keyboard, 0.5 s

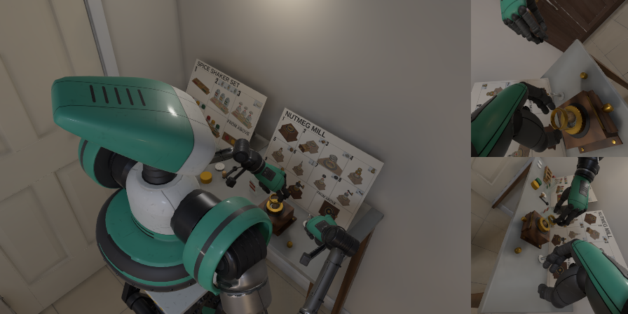R 244 1019 684, 21 96 20, -44 -9 89, 27, tips 15 26 124, 24 68 126, 6 68 125, -10 40 66, -21 39 60. L 126 1035 882, 18 95 27, -82 -1 57, 34, tips 15 -22 124, 24 -71 125, 7 -72 125, -10 -40 66, -21 -39 60. Base. Camera 2051, 0 70 72, 100 1 0

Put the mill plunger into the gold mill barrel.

R> d3 f33 w98 k3 e7 j6 L> a92 r17 w51 k7 q4 l7 z28 thumb -1 9 0 index 0 -9 0 middle 0 -9 0
